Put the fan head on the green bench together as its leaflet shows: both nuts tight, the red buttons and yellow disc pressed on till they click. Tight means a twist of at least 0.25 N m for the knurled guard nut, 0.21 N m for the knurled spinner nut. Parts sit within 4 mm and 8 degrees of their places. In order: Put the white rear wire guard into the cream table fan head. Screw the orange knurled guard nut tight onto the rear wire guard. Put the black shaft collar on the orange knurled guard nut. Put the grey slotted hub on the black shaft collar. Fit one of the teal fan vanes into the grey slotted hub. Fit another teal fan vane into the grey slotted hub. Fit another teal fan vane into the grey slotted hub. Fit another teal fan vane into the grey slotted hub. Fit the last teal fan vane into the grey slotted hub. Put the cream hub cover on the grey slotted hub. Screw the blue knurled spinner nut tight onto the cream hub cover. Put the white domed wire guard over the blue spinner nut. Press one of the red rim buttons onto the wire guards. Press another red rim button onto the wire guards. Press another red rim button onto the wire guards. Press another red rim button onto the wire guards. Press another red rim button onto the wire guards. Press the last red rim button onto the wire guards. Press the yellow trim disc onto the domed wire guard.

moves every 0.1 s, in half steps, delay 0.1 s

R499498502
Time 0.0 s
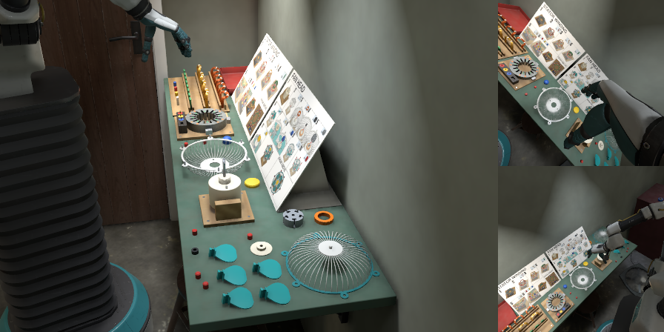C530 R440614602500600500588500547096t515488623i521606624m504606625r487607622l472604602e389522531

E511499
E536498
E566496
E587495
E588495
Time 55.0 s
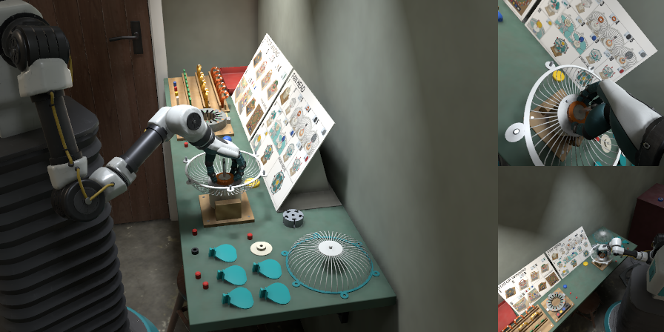C530 R481684554500600500588500547043t513518624i523576625m504577626r488570621l472572609e401662492

hold
R496498500500490500500t506519496i498489498m500492498
R496498498500480500500t501503500i500498500m500499500
R498498499502484501500t499498500i500502500m500502500r500502500l500502500
R496494500500492500500t498496500i501504500m501504500r500504500l500504500
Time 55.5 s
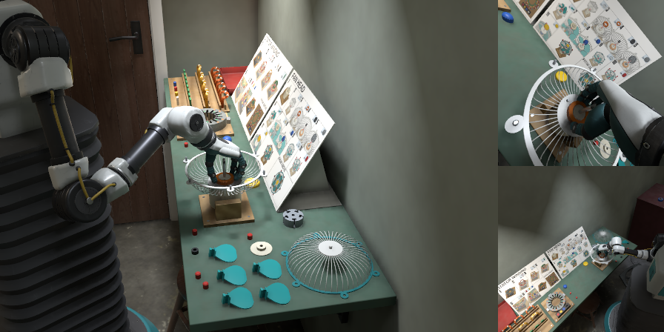C530 R481684554500600500583500555045t515517624i523577625m503578626r488570621l472572609e403660488

R496478500t498492500i500508500m501508500r500512500l500512500
R497458501t500492500i499508500m501508500r500512500l501510500
R497442501t502495500i498503500m500503499
R498434499t502499500m500499499r500504500l500504499
R496444498
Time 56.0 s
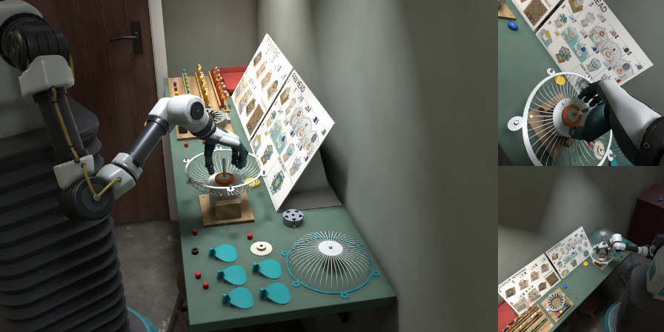C530 R481675554500600500582500557061t514509624i522585625m504585625r488583622l473584610e408657485

R496458498t501501500i499499500l500502500
R497476501
R497490501
hold
hold
hold
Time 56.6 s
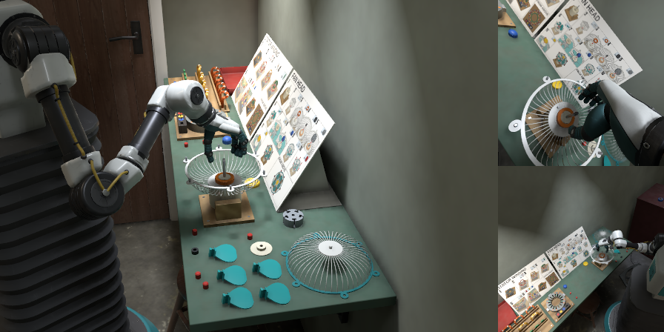C530 R481667554500600500582500557059t515510624i521583625m504584625r488584622l473586609e414653482

hold
Rt500498501i499503501m500495499r500499500
Rt500491501i498511501m500479490r500484495l500495501
Rt500484500i496517499m501466472r501463477l503472494
Rt500482498i495517497m502466458r502460458l507453472
Rt500486498i496512498m502482463r503473455l506461456
Rm501493477r502491470l503482460
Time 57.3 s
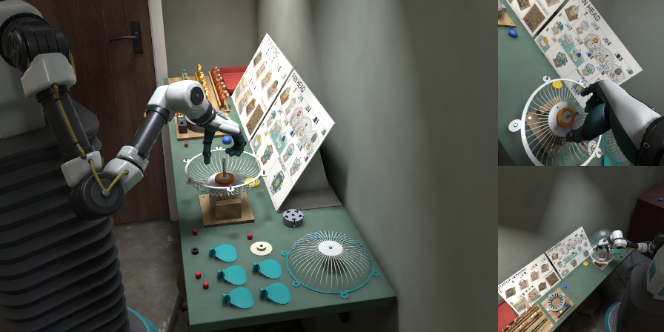C530 R481667554500600500582500557065t515495625i517600625m505550598r488548600l476557603e414653482

Rm500499491l500498476
Rm500499496l500500493
Rr500501496l500501496
hold
Rl500500498
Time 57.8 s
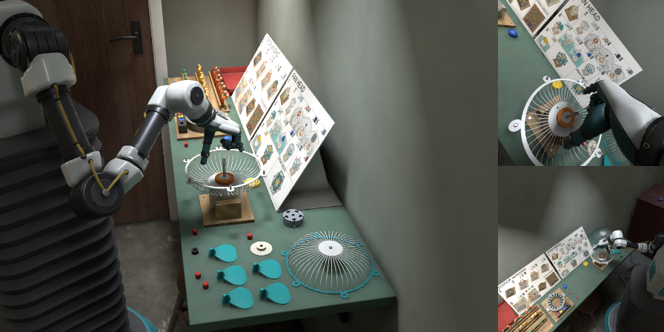C530 R481667554500600500582500557072t515487623i515606623m506543575r490540569l479538562e414653482

Rl500500499
hold
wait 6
R496492494503512499500t500508502i500485502
R497488486503524497500t500512502i500481502
R497488477502532496500t500511501
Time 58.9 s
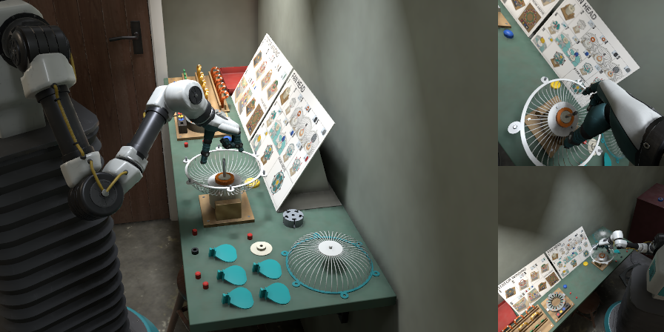C530 R481667553501600502586499552065t515491624i515598625m506543574r490540566l478539560e414653482

R497488471502536496500t500511500i500488500
R495490465502538496500t500509500i500488500
R493494460502536496500t500511500i500488500
R489498459502536496500t500511500i500488500
R486500455502538494500t500510500i500493500
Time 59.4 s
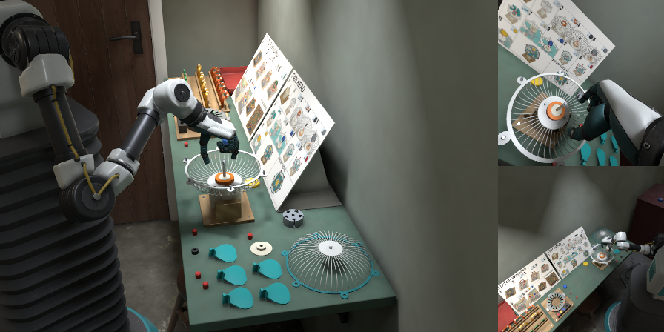C530 R480665544505600503598495521037t515508625i515576625m506543574r490540566l478539560e409654481

R483504454504538495500t500510500i500495500
R478508454503536497500t500509500i500496500
R476512453503536497500t500510500
R473518450505538498500t501506499i501491498m500500499r500500499l501500499
R472528449505536498500t500504500i500499500m500501500l501500500
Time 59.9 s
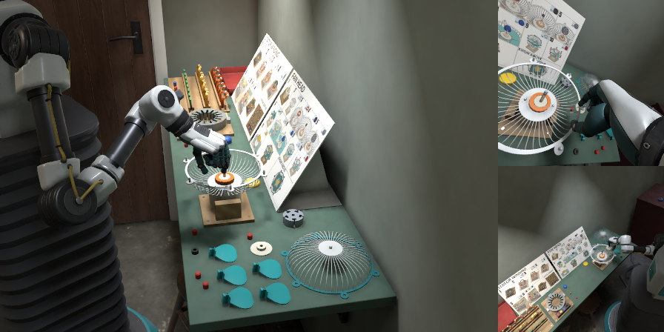C530 R476667532509599505599492485018t515523625i515569626m506543574r490540566l478539560e402652474

R468536447505536498500t500508498i500492498m500500499l500500499
R468548447507536499500t501516496i501487496m500500497r500500497l500500498
R469556446509536499500t499500500i499502500m500500501r500500501l500500501
R471566445512536498500r500500501l500500501
R473574445512536498500t499491502m500500502
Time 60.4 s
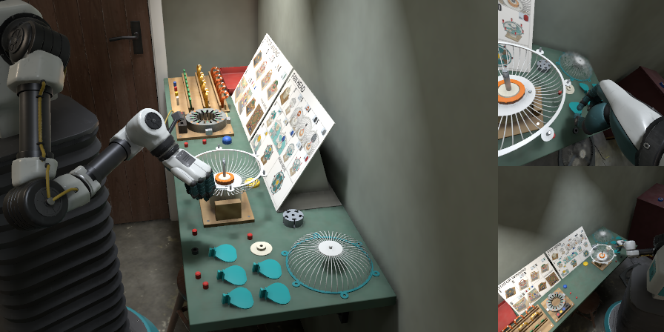C530 R468680518513599508588493452004t515533623i516560623m506543573r490540565l479539559e391646463

R476580449511536500500
R480580455511534500500
R485568468511530500500
R491550481508524501500
R495526491504514500500
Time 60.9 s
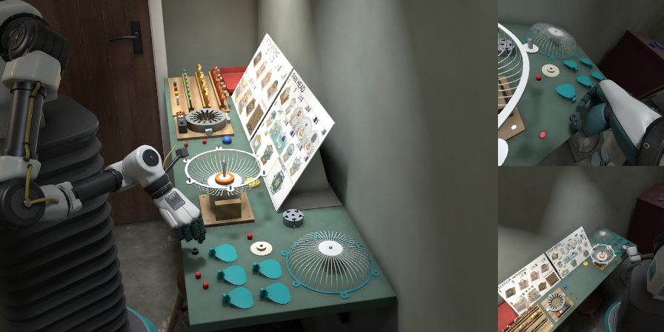C530 R464700506516598514569499428014t515526624i515567625m506543574r490540566l479539560e380644461

R496508498
hold
hold
R495508502
R492520503
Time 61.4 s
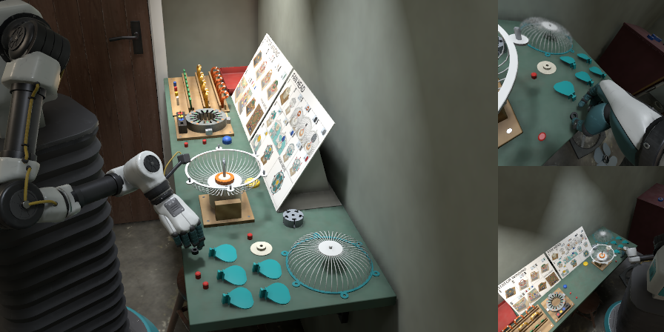C530 R464703506517598515566500425014t515526624i515567625m506543574r490540566l479539560e378646463

R492524503
R495520502
hold
hold
hold
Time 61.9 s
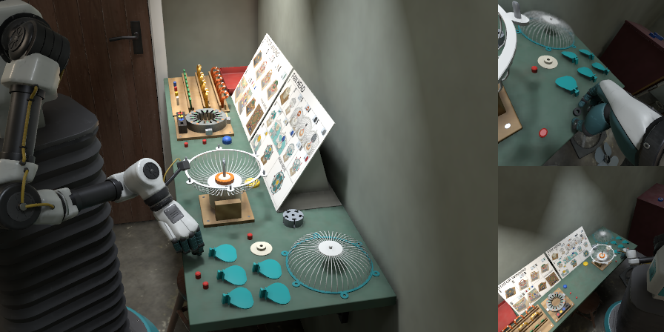C530 R463708506517598514566500425014t515526624i515567625m506543574r490540566l479539560e375649467

R497500501t500504500i500497500
R497502501499500502500
Rt500504500i500497500
R498500499t500504500i500497500
Ri500497500
Rt500503500i500497500
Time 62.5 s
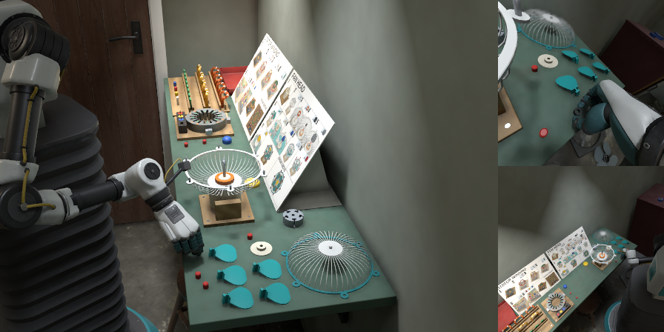C530 R463709507516598514566500425008t515530624i515564625m506543574r490540566l479539560e375649467

Rt500504500i500496500
Rt500499500i500501500
R496494500t501504499i501496499r500500499l500500499
R496488500t501508497i501492497m500500497r500500497l501500497
R498476499t501511497i501490497
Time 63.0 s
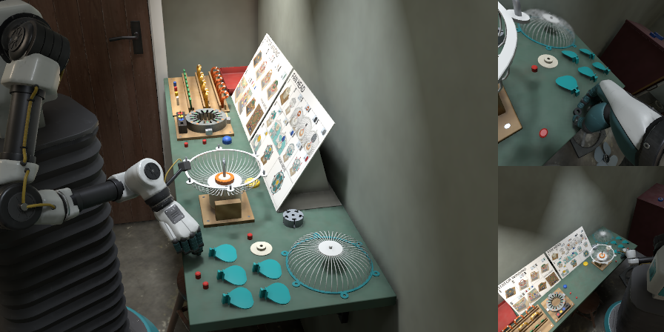C530 R463708507516598514566500425006t515532624i515562625m506543574r490540566l478539559e375649467

R498470499m500500497r500500497
R498480499i502491497m500500497r500500497l501500498
R497492501m500500497l500500498
Rm500500497r500500497l500500498
Rm500500497r500500497l500500498
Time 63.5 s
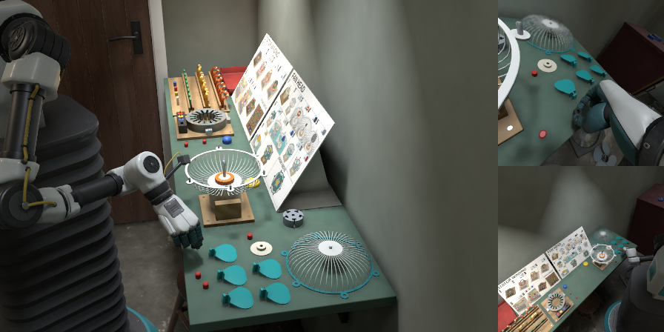C530 R463704506516598514566500425003t515534624i516561625m506544569r491540561l479539555e377647465

R497492503500498500500
R499468513497490501500t502510497m500500497r499501497l500501498
R504438526497484503500
R512416538495478502500m500500497l500501498
R520406545493474501500
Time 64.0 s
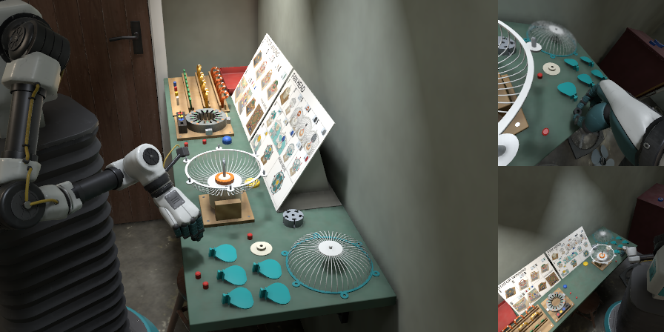C530 R463697509514598514571500429003t515534624i516561625m506544565r490541558l479540553e380646463

R527406548493470501500m500501498r500501499l500501499
R533408551493468501500
R537416557496466500500
R539426562497466497500r500502499
R538440570499464497500
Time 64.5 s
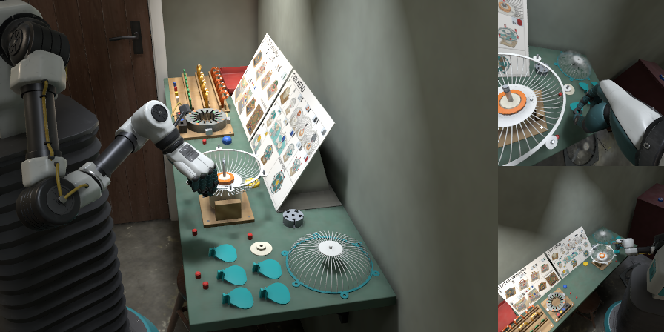C530 R472673523509599511588497452004t515534624i516561625m506545563r490542556l478541551e398646464

R534456579503464499500
R529474592508464501500
R520490597510466502500
R510504580510470502500
R501512555508476501500
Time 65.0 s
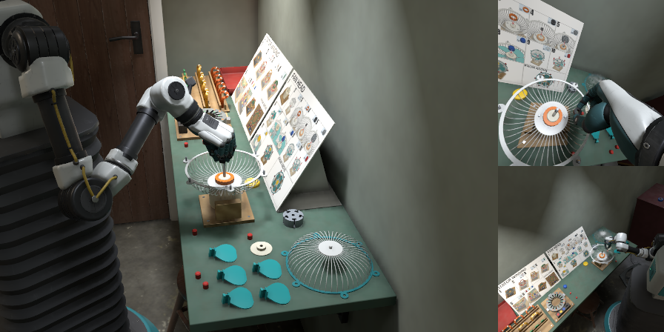C530 R481664545504598518599499483004t515534624i516561625m506545563r490543556l478541551e406661492

R497510527504486500500
hold
hold
hold
R496498500
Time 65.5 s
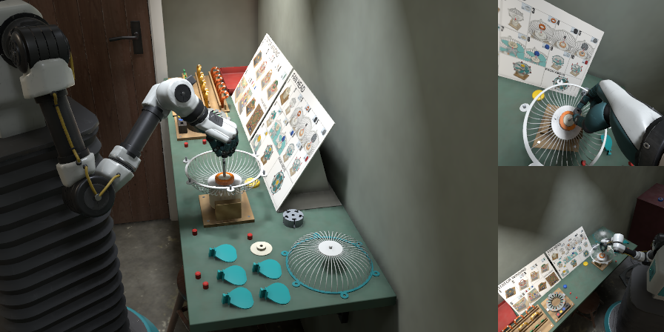C530 R482666553502598521600500494004t515534624i516561625m506545563r490543556l478541551e404663498

hold
R496500500t503510497i500491497
R494504498502500501500
R494508498
R494508498
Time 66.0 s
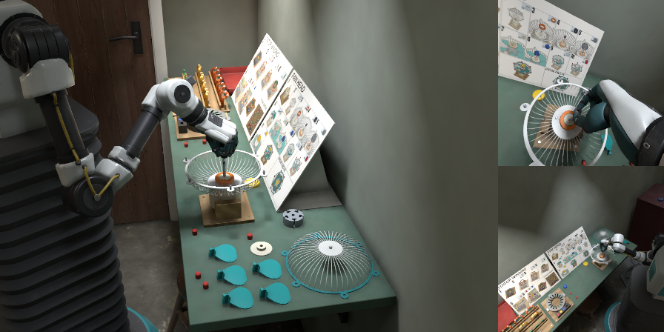C530 R481666553501598522600500494004t516534624i516561625m506545563r490543556l478541551e404663497

R496510500
R497510501
R497508501
R496508500
R496508500
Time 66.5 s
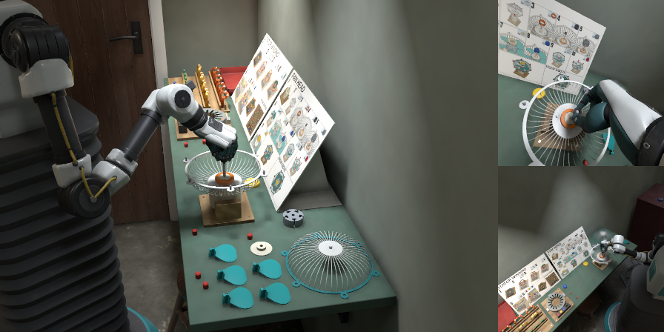C530 R481669553501597522600500494004t517534624i516561625m507545563r490543556l478541551e402663497

R496510498
R498506499
Rt500510497
hold
R496498500
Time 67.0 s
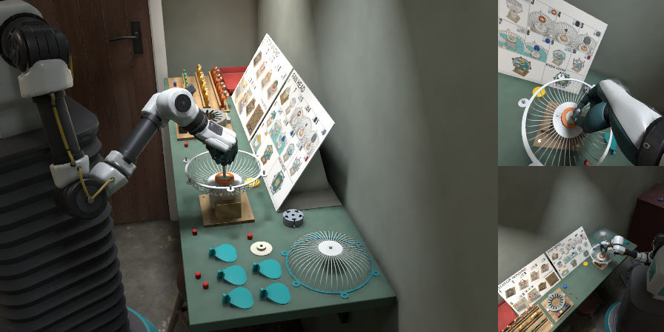C530 R481672553501597522600500494004t517534624i516561625m507545563r490543556l478541551e401663496

hold
R496512500
R497536501
R498548499
R496538500
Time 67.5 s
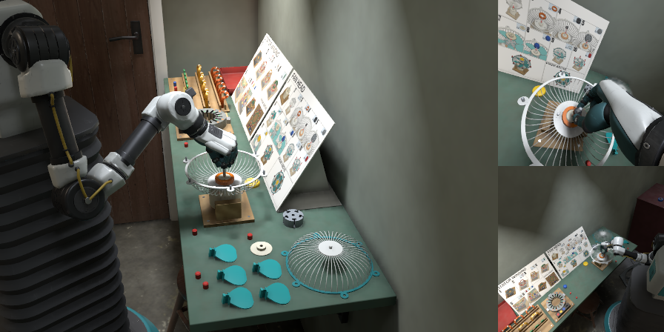C530 R481675553501598522600500494004t516534624i516561625m507545563r490543556l478541551e398664497

R496522500
hold
hold
Rt500507498i501493498
R498496499t500502499i500498499
Rt500499500i500501500
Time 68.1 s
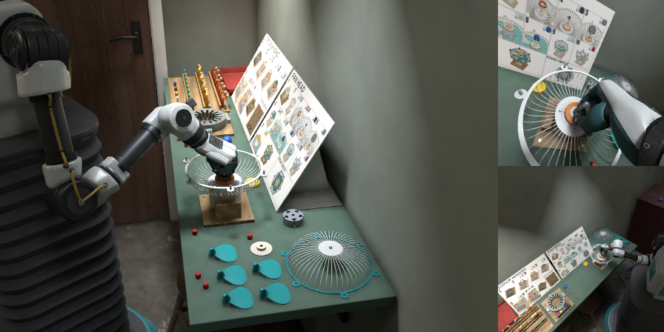C530 R481681553501597522600500494004t516534624i516561625m507545563r490543556l478541551e395664496

R497490501t500497500i500503500
R496468500t500495500i500505500
R498444499t500481500i500518500m500499505r500498504l500500503
R514430493496498500500t500474501i500525501m500499504r500499503l500499503
R530428485491498501500t500478500m500500506r500498507l501498506
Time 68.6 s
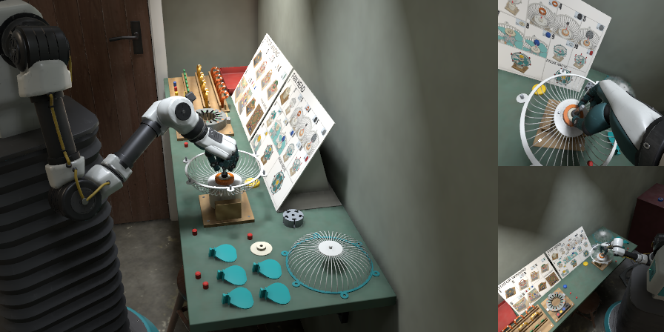C530 R481675553501597522600500494015t515527624i515568625m506544564r490543556l478541552e398663496

R558454470488498504500i500510500m500500506r500499504
R579486457485498505500m500500506r500500504l500500503
R588506450486494503500m500500505r500500502l500500502
R587516452487490499500r500500502l500500502
R582530459490486498500
